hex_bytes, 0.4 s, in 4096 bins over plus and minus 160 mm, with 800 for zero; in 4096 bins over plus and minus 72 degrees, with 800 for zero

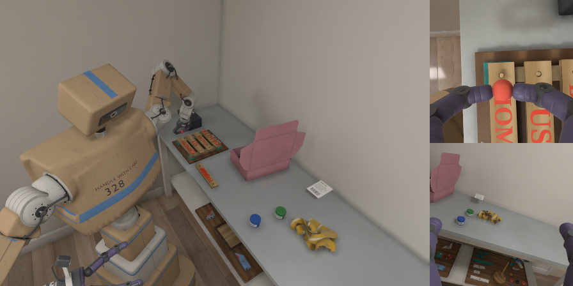R -194 614 311, 86 7 51, 50 -33 -80, 126, tips 0 -74 146, 0 74 147. L -187 928 1314, -22 91 35, 84 0 54, 17, tips 0 18 130, 0 -15 131. Base. Camera 1030, 2 61 79, 100 -3 0

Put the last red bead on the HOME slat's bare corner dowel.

8008028098008008000008008008008008008007D57ED884800800800FB3800800800800800800800800800
